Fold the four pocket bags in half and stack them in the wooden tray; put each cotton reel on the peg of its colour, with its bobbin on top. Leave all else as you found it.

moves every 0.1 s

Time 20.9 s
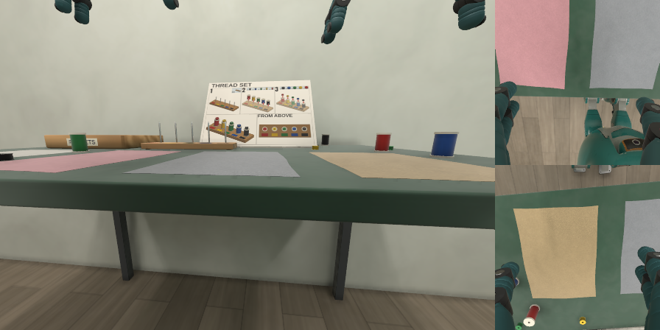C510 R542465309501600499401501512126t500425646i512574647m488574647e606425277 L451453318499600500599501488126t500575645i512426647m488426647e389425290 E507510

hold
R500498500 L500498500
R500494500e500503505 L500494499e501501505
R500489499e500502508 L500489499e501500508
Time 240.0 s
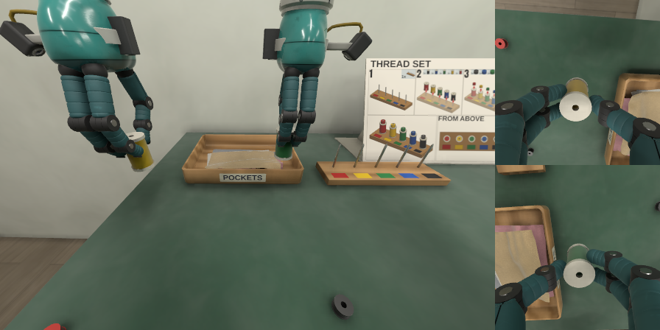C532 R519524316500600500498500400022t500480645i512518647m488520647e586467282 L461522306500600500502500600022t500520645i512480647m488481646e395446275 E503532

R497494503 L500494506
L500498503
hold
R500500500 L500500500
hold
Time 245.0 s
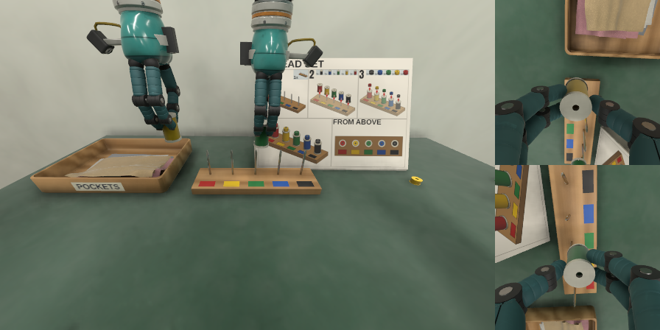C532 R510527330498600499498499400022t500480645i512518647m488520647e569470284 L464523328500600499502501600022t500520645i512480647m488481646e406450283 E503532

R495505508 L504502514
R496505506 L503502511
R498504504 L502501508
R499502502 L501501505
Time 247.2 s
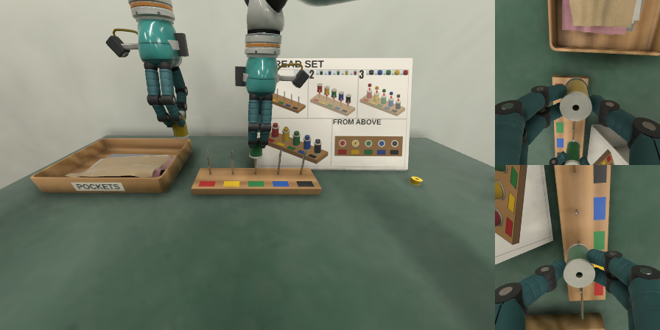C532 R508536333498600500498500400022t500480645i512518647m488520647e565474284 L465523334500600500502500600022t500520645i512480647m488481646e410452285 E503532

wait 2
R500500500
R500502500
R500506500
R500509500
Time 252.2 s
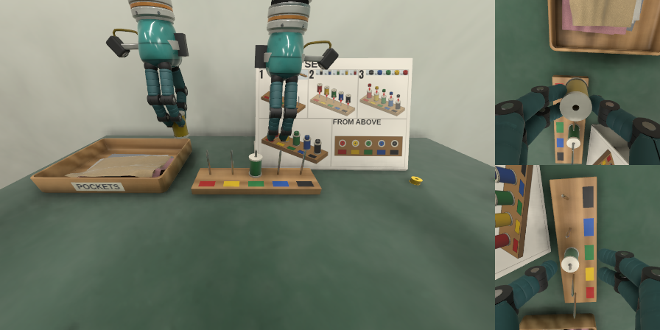C532 R518527328499600500498500400044t500469646i512530647m488530647e576470282 L465523334500600500502500600022t500520645i512480647m488481646e410452285 E503532

R509493495
R505497498500500499500
hold
hold
hold
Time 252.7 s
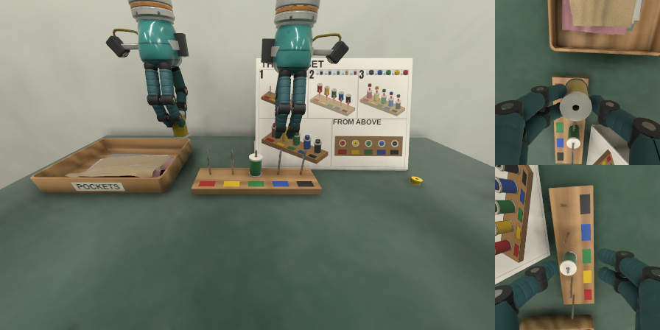C532 R520526327500600500498500400044t500469646i512530647m488530647e579469282 L465523334500600500502500600022t500520645i512480647m488481646e410452285 E503532

R501499500 L502500500
R502499501 L504500500
R505499501 L511501500
R508498502 L518502500
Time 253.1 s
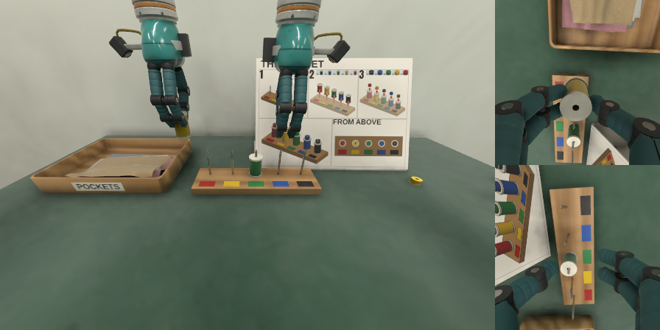C532 R521526328500600500498500400044t500469646i512530647m488530647e579469282 L467524334500600500502500600022t500520645i512480647m488481646e412452286 E503532

R512497502 L525503500
R514497503 L529503500
R514497503 L530504499
R514497503 L530504499
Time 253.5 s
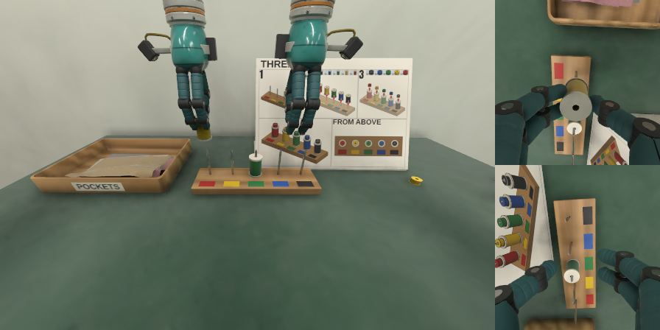C532 R526524329500600500498500400044t500469646i512530647m488530647e583468281 L479525334500600500502500600022t500520645i512480647m488481646e421454289 E503532

R513497503 L526505499
R512498502 L522506499
R510499502 L516507499
R508500502e504496499 L512507500e514501502
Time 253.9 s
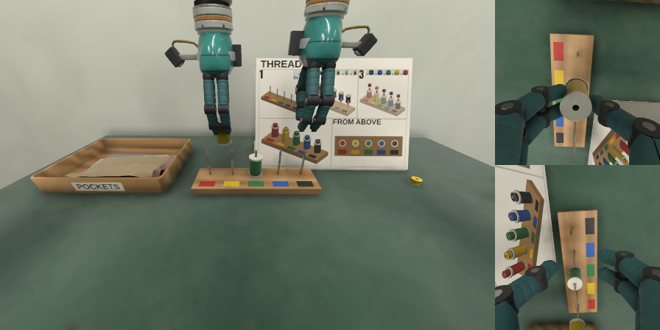C532 R531524330500600500498500400044t500469646i512530647m488530647e586468279 L488527333500600500503500600022t500520645i512480647m488481646e429456291 E503532

R506500502 L509506500
R505499502 L507504500500500500500
R504501501 L504504499
hold
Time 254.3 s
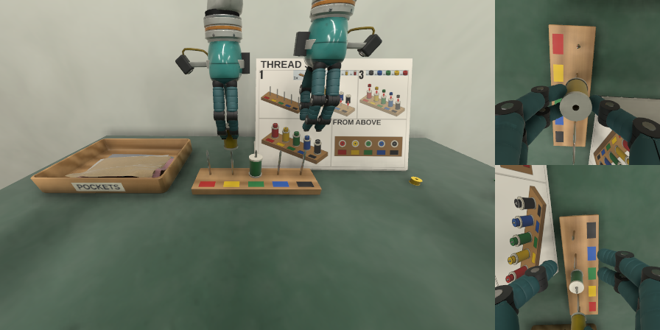C532 R534524330500600500498500400044t500469646i512530647m488530647e587467279 L492530333500600500502500600022t500520645i512480647m488481646e432456291 E503532

hold
L500500500
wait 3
L500501500
hold
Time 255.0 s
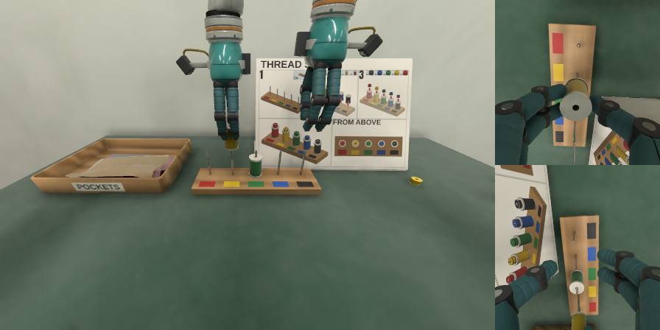C532 R534524330500600500498500400044t500469646i512530647m488530647e587467279 L492530333500600500502500600022t500520645i512480647m488481646e432456291 E503532

L500502501
L500504501
L500505500
L500505500t500487495i500512495m500508498
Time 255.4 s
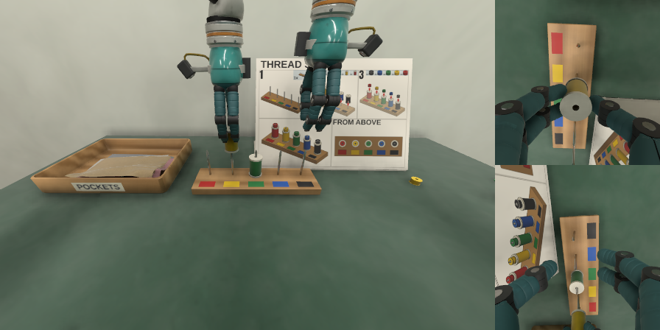C532 R534524330500600500498500400044t500469646i512530647m488530647e587467279 L492532333500600500502500600022t500520645i512480647m488481646e432457291 E503532

L500505500
L500505500
L500505500
L500506500
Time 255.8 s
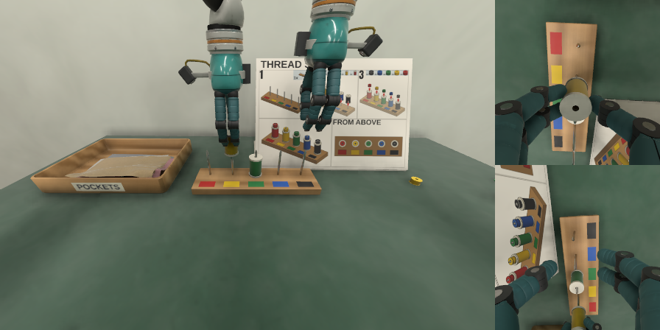C532 R534524330500600500498500400044t500469646i512530647m488530647e587467279 L492534333500600500502500600022t500520645i512480646m488481647e433459291 E503532

L500507500
L500509500
L500511500
L500512500
